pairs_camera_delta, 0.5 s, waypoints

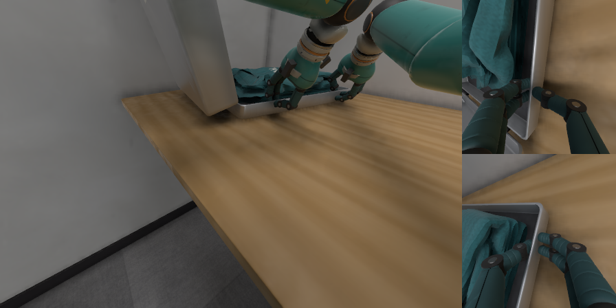R 362 -201 548, 21 28 94, 63 69 -35, 3, tips 0 -15 144, 12 6 146, -12 5 146. L 127 -136 450, -18 42 89, 42 85 -31, 0, tips 0 -2 139, 12 -17 147, -12 -17 148. Base. Head 8 34. Camera 171, 0 -83 -56

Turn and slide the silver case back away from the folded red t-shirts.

R: position x=-3 y=-3 z=+4 rotation rx=+0.9 ry=-1.0 rz=-0.2 grip=-3 thumb thumb_x=+0 thumb_y=+28 thumb_z=-16 index index_x=+0 index_y=-22 index_z=-12 middle middle_x=+0 middle_y=-22 middle_z=-12 | L: position x=-2 y=+0 z=+1 rotation rx=+0.0 ry=-1.0 rz=-0.3 grip=+1 thumb thumb_x=+0 thumb_y=-17 thumb_z=-12 index index_x=+0 index_y=+24 index_z=-11 middle middle_x=+0 middle_y=+26 middle_z=-13 | base forward=+1 left=-3 turn_left=+0.3 | head pan=+0.1 tilt=+0.0
